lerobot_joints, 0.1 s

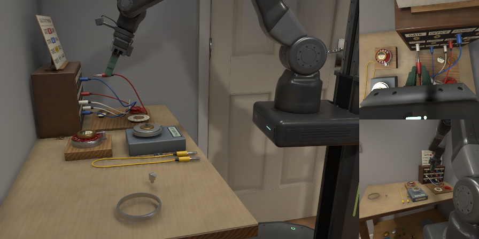R joints 6 41 75 10 40 -22, 688 -104 203, 42 7 -91, 17 -99 0, 13. Torso joints 484. Base. Camera 529 975 363, -7 -95 -30, -100 8 -1
{"j1.pos": 6.0, "j2.pos": 41.4, "j3.pos": 74.6, "j4.pos": 10.5, "j5.pos": 40.1, "j6.pos": -22.1, "grip.pos": 11, "t1.pos": 484.2, "forward.pos": 0.0, "left.pos": 0.0, "turn_left.pos": 0.0}

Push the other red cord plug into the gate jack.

{"j1.pos": 5.0, "j2.pos": 45.8, "j3.pos": 71.7, "j4.pos": 10.0, "j5.pos": 38.2, "j6.pos": -20.7, "grip.pos": 0, "t1.pos": 484.3, "forward.pos": 0.0, "left.pos": 0.0, "turn_left.pos": 0.0}
